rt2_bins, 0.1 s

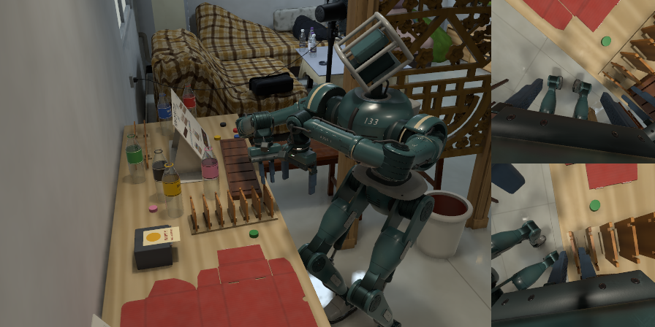R 406 -136 141, 11 27 -96, 92 -39 0, 22. L 413 26 206, 0 0 -100, 0 -100 0, 110. Base. Camera 1281 943 971, -51 -71 -48, -80 61 -4

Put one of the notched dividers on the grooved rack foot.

0 128 128 125 128 128 128 204 128 128 128 128 128 128 0 128 128 128
